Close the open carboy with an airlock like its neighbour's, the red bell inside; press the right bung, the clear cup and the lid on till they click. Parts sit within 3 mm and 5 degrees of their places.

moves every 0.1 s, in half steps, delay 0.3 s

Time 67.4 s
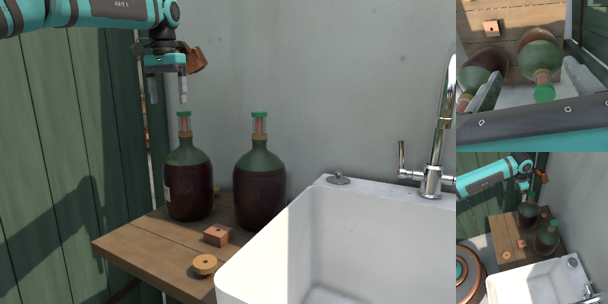C515 R457516453500600501410500544090

hold
hold
hold
hold
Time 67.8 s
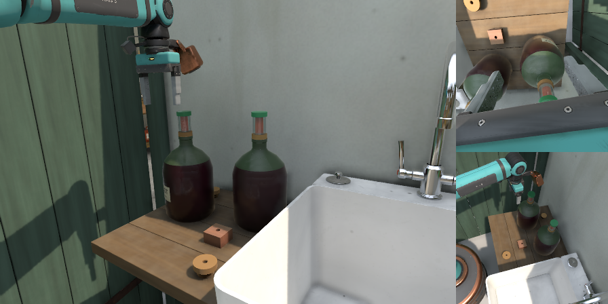C515 R455516447500600500410500544090

hold
hold
hold
hold
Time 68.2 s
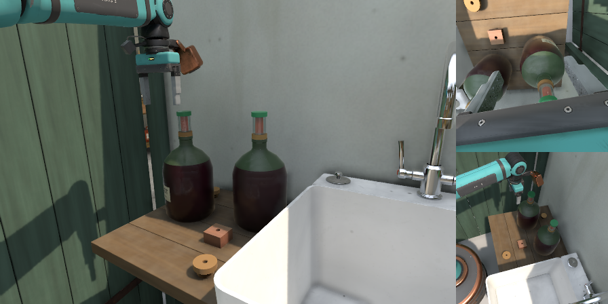C515 R455516447500600500410500544090

hold
hold
